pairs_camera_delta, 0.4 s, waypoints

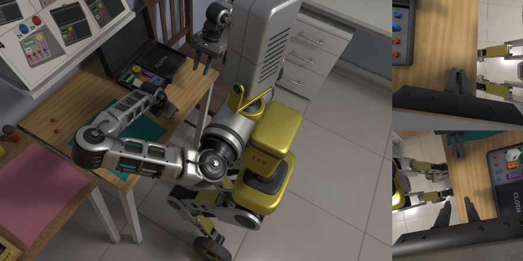R 16 -227 1123, -26 75 60, -86 -46 21, 32. L -102 -67 1137, 19 24 95, 76 58 -30, 8. Base. Camera 939, 9 -55 -83

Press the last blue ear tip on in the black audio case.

R: position x=+0 y=+0 z=+0 | L: position x=-18 y=-67 z=-6 rotation rx=+0.1 ry=-0.1 rz=+0.1 grip=-8 | base forward=+0 left=+0 turn_left=+0.0
